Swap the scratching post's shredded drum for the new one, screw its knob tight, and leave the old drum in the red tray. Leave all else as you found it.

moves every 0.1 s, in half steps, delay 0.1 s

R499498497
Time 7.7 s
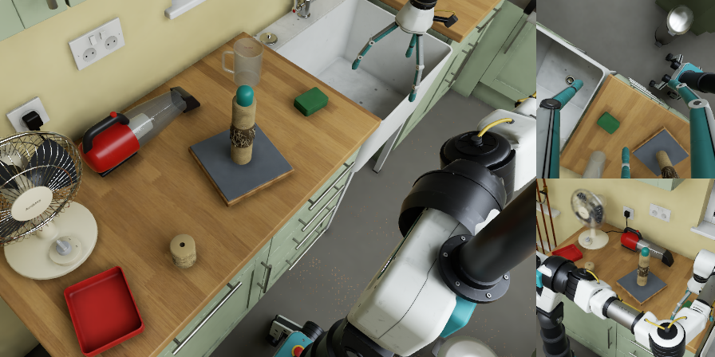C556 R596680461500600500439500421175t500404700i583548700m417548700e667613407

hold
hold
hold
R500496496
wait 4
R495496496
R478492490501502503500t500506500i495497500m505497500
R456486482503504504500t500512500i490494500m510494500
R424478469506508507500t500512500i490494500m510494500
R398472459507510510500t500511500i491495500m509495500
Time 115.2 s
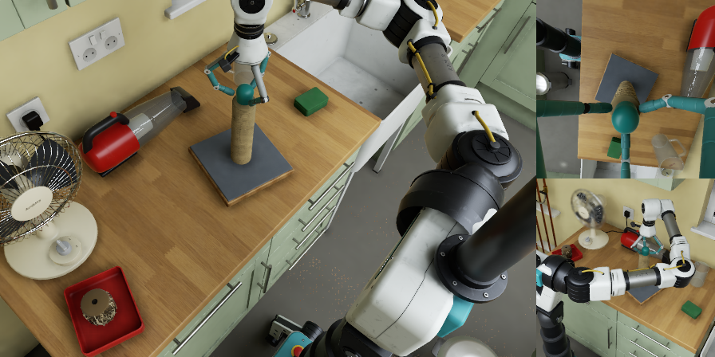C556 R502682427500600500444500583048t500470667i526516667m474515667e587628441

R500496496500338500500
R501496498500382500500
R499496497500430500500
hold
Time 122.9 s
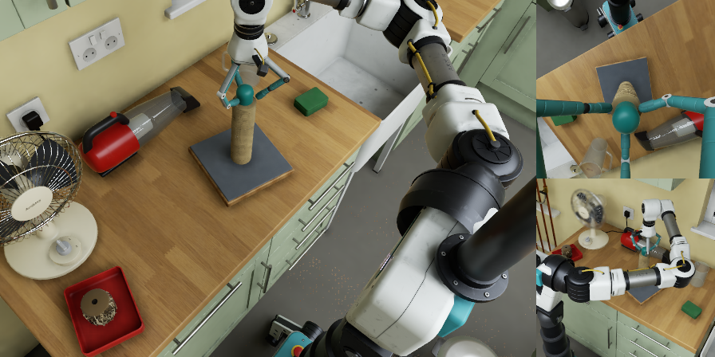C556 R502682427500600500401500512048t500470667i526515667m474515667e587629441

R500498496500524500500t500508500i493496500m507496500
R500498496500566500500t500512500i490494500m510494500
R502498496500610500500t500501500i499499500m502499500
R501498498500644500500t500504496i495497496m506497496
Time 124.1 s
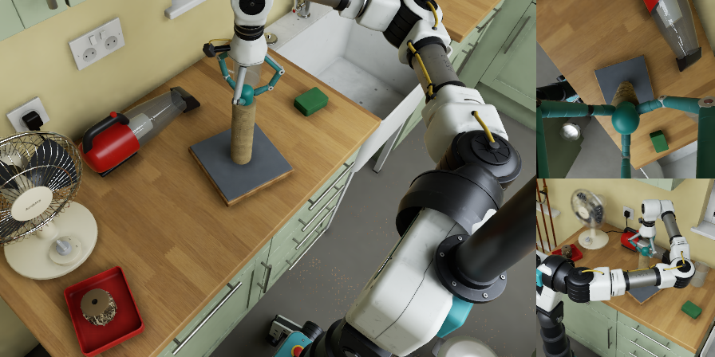C556 R502682427500600500532500595035t500476666i521511666m480512666e587629441

R502498496502670501500e506496501
R502498496502668501500
R502498496502668501500
R502498496501668503500i486495494m511492495
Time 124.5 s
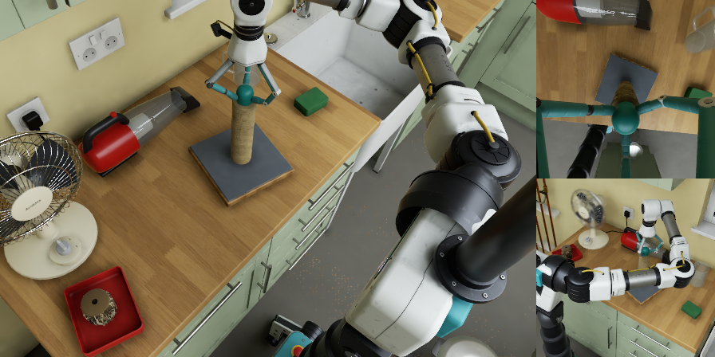C556 R502683427500600500594500534035t500476666i521511666m480512666e587629441

R502498496500670500500
R502498496500670500500
R502498496500670500500
R500498496502670501500
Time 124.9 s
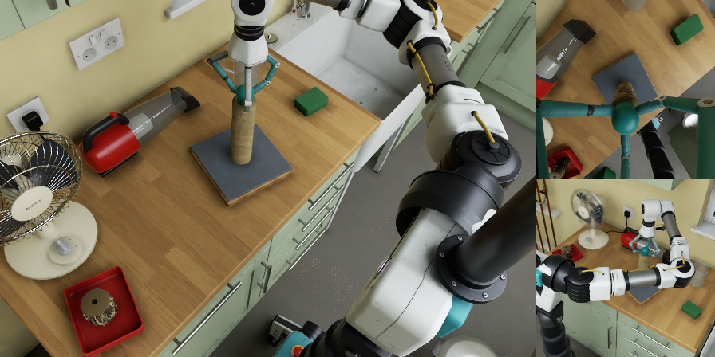C556 R502683427500600500585500448035t500476666i520512666m479512666e587629441

R500498496502668501500e506496501
R500498496502668501500
R500498496500668500500
R502498496500670500500
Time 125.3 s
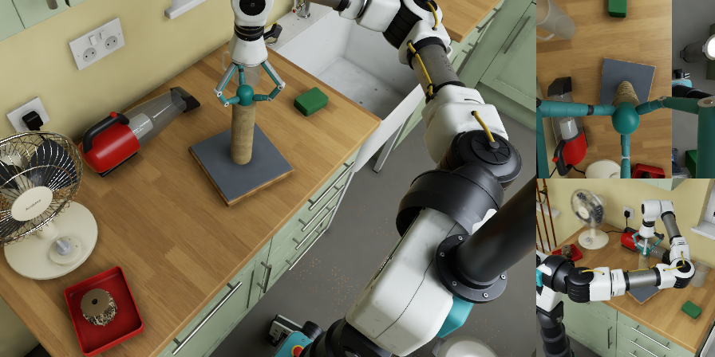C556 R502683427500600500513500401035t500476666i520512666m479512666e587629441

R501498498501670498500
R501498498501670498500
R499498497501660498500
R499498497500620500500
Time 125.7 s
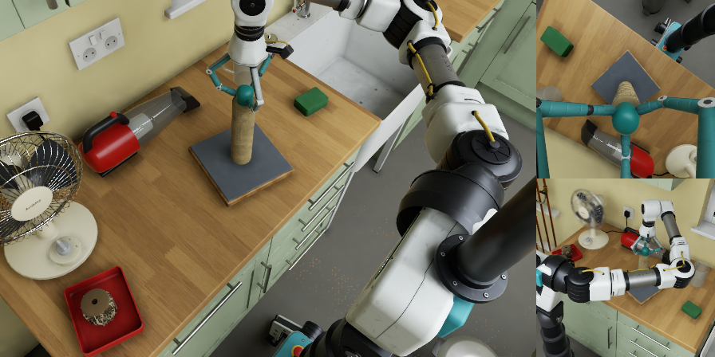C556 R502683427500600500430500428035t500476666i520512666m479512666e587629441

hold
hold
hold
hold
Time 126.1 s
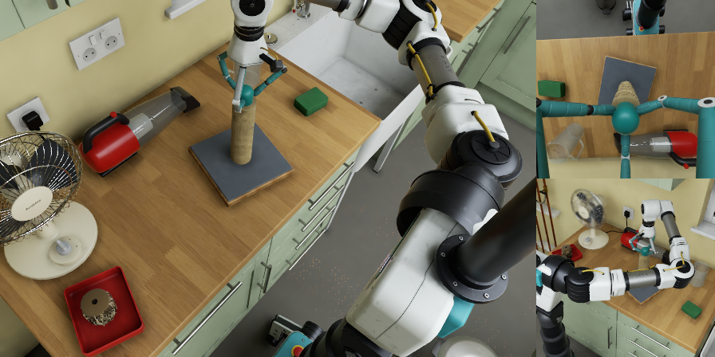C556 R502683427500600500404500472035t500476666i520512666m479512666e587630441

hold
R501498498498492499500t500508497i490496495m509494497
R502498496498476499500t500503499i496498499m503498499
R501498498500434500500t500499500i500500501m500500501
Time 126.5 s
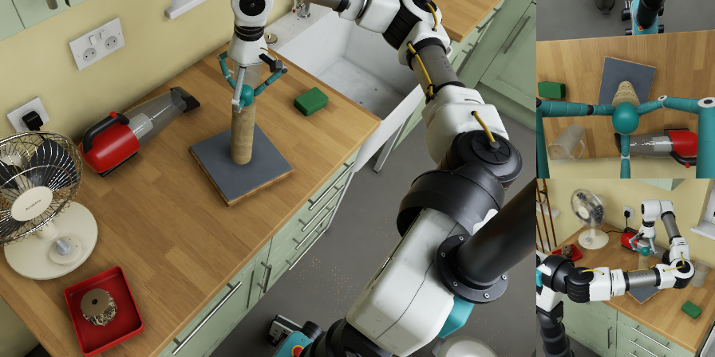C556 R502683427500600500404500471035t500476666i520512666m479512666e587630441

R501498498500392500500t500499500i501500500m499501500e506496501
R499498497500358500500t500498500i502500500m499501500
R500496496501340498500t500498499i502501499m498501499
R500496496500334500500t500497501i502501499m498502500
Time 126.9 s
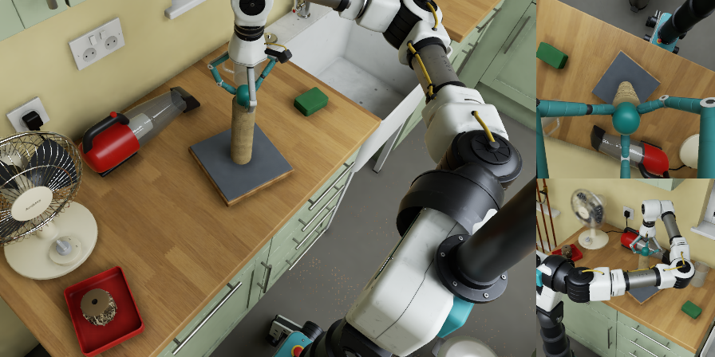C556 R502683427500600500433500426040t500474666i523513667m477513666e587629441

R500496496502332501500t500498500
R500496496500332500500t500498501i502501501m499501501
R502496496502332501500i502501501m499501501
R500496496500330500500t500498501m499501501e506496501
